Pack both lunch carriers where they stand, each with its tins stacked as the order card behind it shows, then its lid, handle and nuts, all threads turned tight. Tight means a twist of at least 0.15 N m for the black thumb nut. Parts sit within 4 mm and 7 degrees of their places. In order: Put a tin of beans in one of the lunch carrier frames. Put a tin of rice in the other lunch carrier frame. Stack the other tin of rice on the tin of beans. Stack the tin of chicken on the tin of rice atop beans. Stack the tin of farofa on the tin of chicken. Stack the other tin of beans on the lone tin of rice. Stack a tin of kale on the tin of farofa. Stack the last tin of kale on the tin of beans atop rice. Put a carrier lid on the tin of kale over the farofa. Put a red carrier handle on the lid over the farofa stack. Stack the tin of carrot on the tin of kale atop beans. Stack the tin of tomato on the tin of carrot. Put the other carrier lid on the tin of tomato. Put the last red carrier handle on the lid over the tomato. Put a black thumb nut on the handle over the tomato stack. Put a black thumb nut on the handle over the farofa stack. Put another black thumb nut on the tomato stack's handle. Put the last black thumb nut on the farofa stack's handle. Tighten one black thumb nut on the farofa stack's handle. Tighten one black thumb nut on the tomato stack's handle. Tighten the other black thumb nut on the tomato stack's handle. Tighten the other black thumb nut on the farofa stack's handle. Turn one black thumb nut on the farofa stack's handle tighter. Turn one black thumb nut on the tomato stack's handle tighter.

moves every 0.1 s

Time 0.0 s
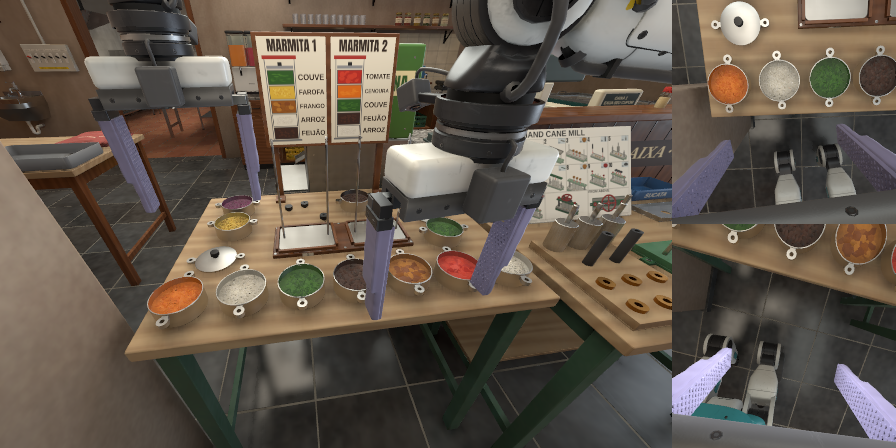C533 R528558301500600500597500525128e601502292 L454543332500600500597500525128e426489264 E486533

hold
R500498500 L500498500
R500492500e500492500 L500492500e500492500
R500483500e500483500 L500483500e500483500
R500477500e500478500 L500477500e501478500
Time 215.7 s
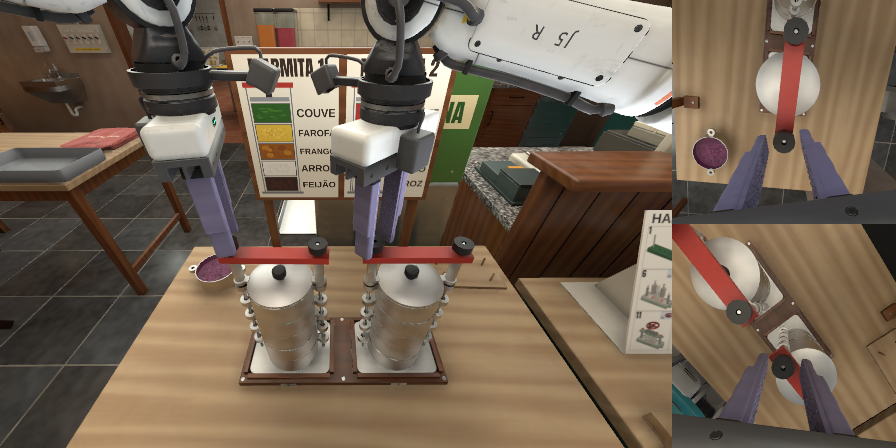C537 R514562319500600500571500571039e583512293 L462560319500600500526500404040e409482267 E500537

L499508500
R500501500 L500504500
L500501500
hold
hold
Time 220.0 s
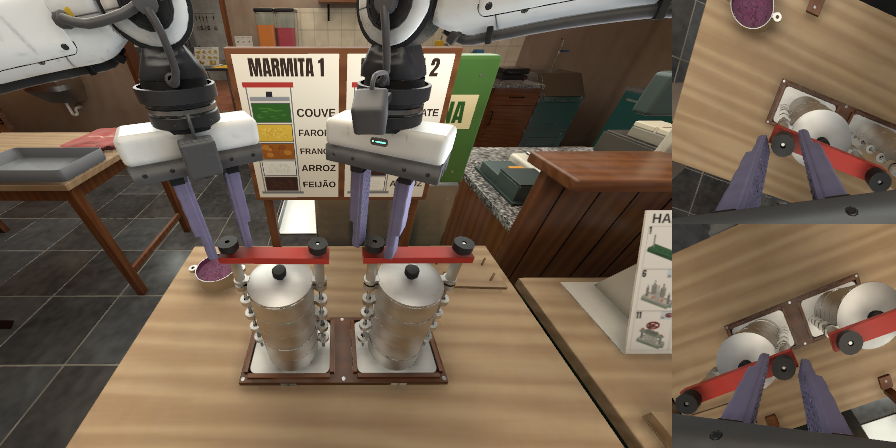C537 R514562319500600500408500539037e578487280 L462562319500600500580500561037e399509282 E500537

R500500500500441500500e508513509 L500500500500441500500
R500500500500441500500 L500500500500441499500
R500500500500441500500 L500500500500441499500e500489494
R500501500500441500500 L500501500500441500500
R500501500500441500500 L500500500500441500500
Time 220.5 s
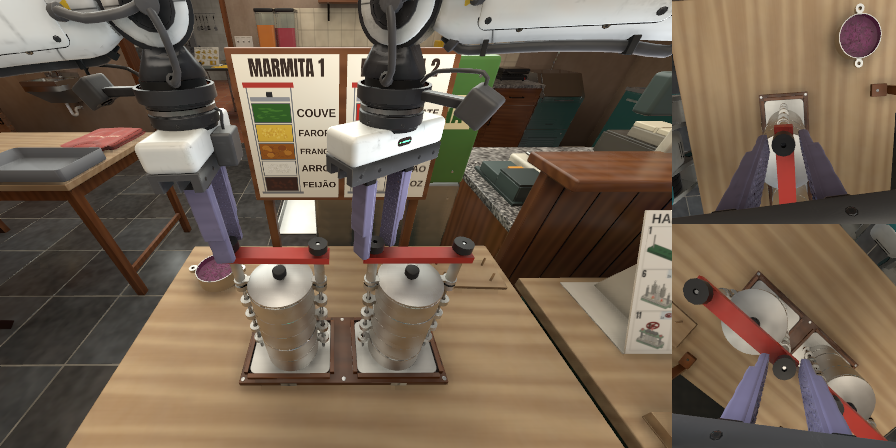C537 R514562319500600500425500434037e581495285 L462563319500600500481500598037e399504279 E500537

R500500500500441500500e504513507 L500500500500441500500
R500500500500441500500 L500500500500441500500e503487493
R500500500500441500500 L500500500500441500500
R500500499500441500500 L500499500500441500500
R499500500500441500500e501511506 L500500500500441500500
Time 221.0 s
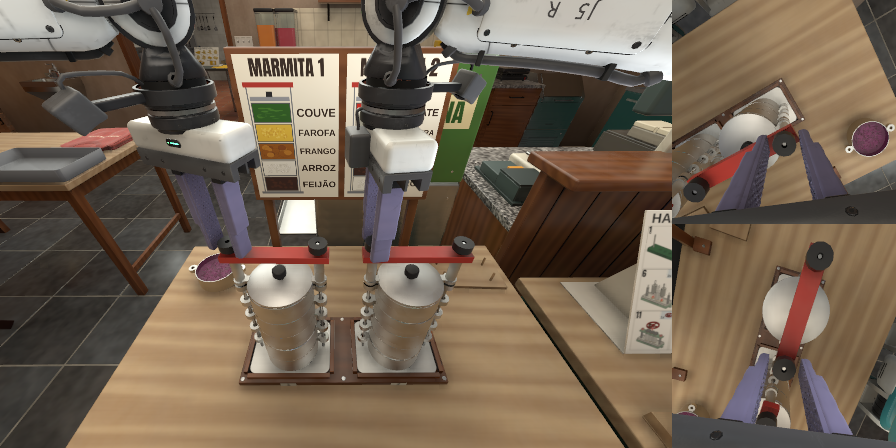C537 R514562319500600500526500403037e583503289 L462562319500600500403500526037e400498276 E500537

R500500500500441499500 L500500500500441500500
R500500500500441499500 L500500499500441500500e506485492
R500501500500441500500 L500500500500441501500
R500500500500441500500 L500500500500441500500
R500500500500441500500e499508504 L500500500500441500500e508485491
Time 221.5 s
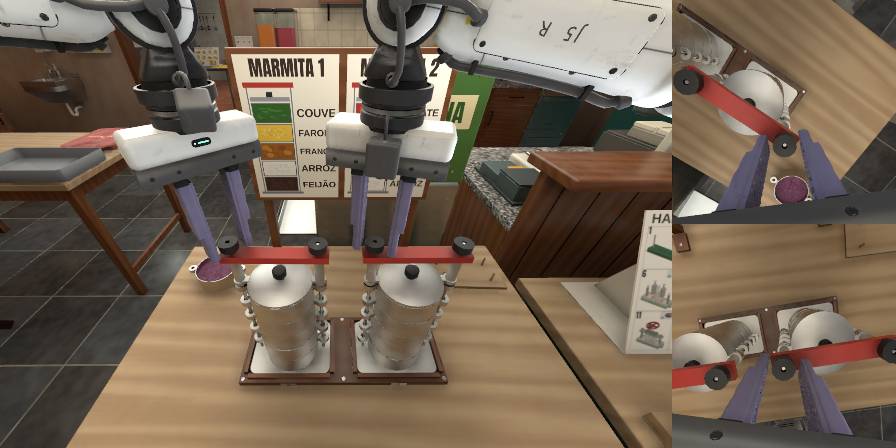C537 R514562319500600500598501481037e583509292 L462562319500600500435500424037e403491272 E500537

R499500500500441499500 L499500500500441500500
R500500500500441499500 L500500500500441500500
R500501500500445500483 L500500500500445500483
R500501500500466500500 L500500501500466500500
R501500500500488500500 L500500500500488500500
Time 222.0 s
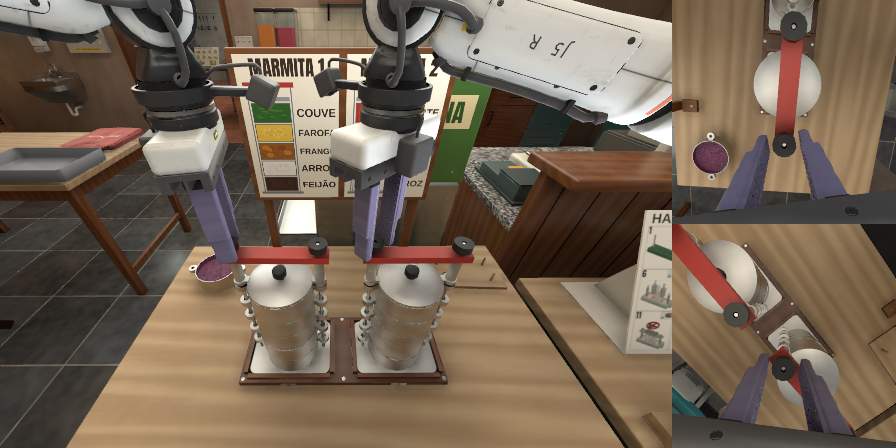C537 R514562319500600500572500569034e583514294 L462562319500600500525500403036e408484268 E500537

L500500500
hold
hold
L500500500500500500492
R500500500500500500490
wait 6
R500500500500525500500e501493497 L500500500500525500500
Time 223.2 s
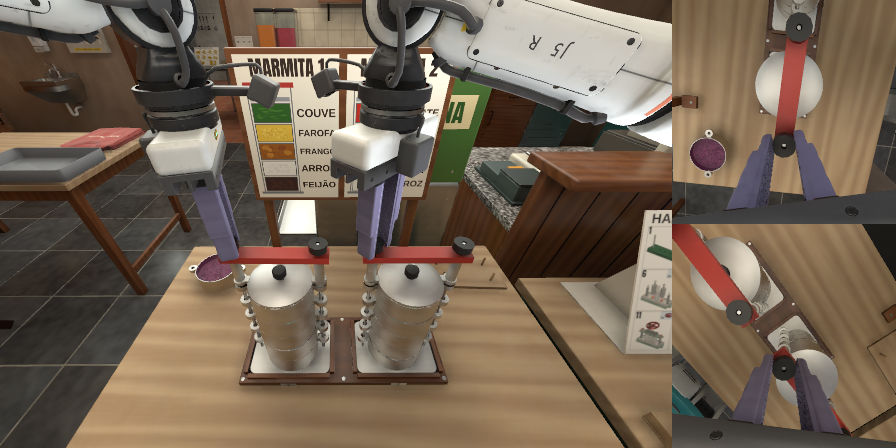C537 R514562319500600500574500567027e583514294 L462562319500600500522500402026e408484268 E500537

R500500500500550500500 L500500500500550500500
R500500500500559500500 L500500500500558500500e492513508
R500500500500559500500 L500500500500559500500
R500500500500559500500 L500500501500559500500
R500500500500559500500e501487494 L500500501500559500500
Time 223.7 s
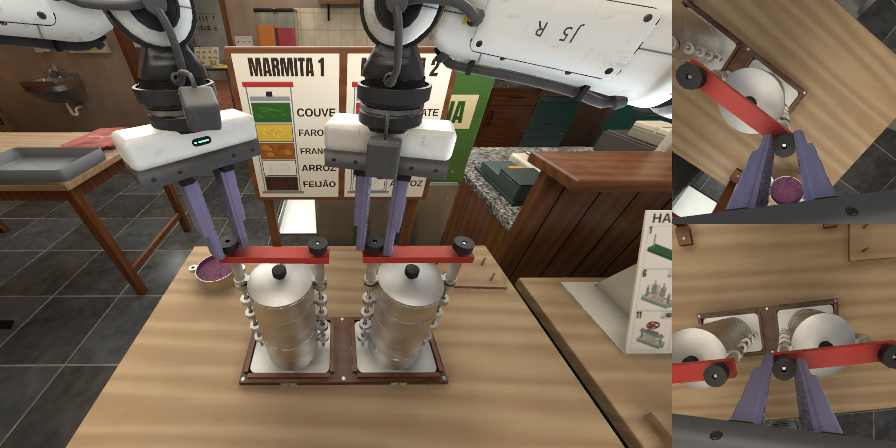C537 R514562319500600500593500465027e583509292 L462562319500600500423500436026e403491272 E500537

R500500500500559501500 L500500500500559500500
R500500500500559500500 L500500500500559500500
R500500500500560500500 L501500501500560500500e496511506
R500500500500560501500 L501500501500560500500
R500500500500559500500e499486492 L501500500500559500500
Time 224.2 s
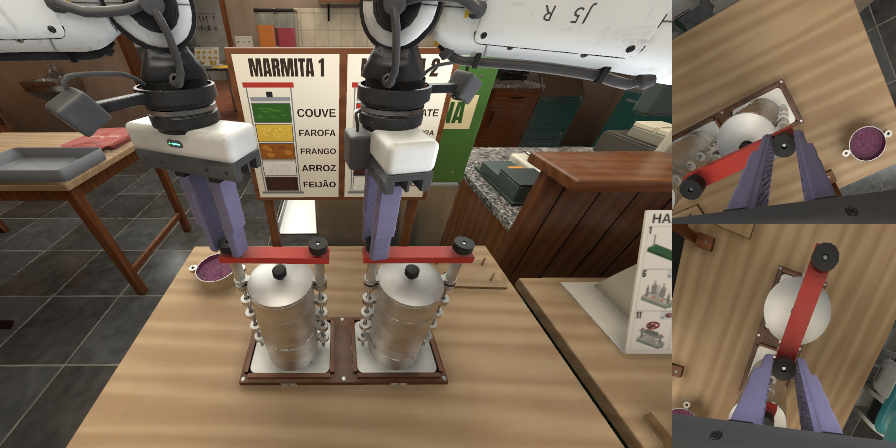C537 R514562319500600500508500400027e583502289 L462562319500600499409500542025e401498276 E500537

R500500500500559500500 L501500501500559499500
R500500500500559501500 L501500501500559499500e497510505
R500500500500559500500 L501500500500559499500
R500500500500559500500e496485491 L501500500500560499500
R500500500500559500500 L501500500500560499500
